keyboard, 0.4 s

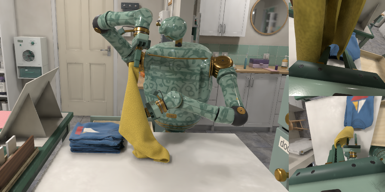R -29 152 1052, -12 93 -34, -26 31 92, 3. L -33 403 1078, -90 41 -14, -15 0 99, 41. Base. Camera 1346, 1 26 96, 100 -3 0

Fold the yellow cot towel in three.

R> x3 L> a1 f1 w4 x41
